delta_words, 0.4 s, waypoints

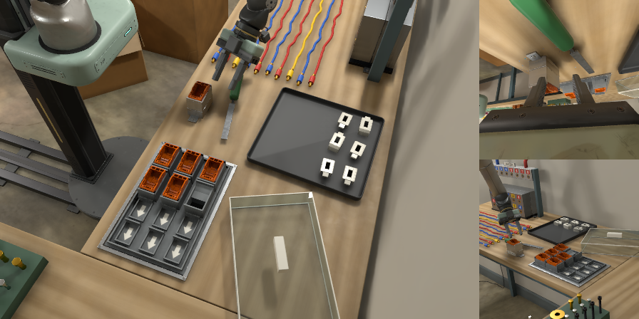R -27 740 772, -42 74 -52, 78 -1 -63, 45. Base. Camera 814, 1 82 57, 100 -2 0

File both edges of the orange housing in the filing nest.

R right 27 down 29 away 15 tipnear 7 ccw 29 tipleft 4
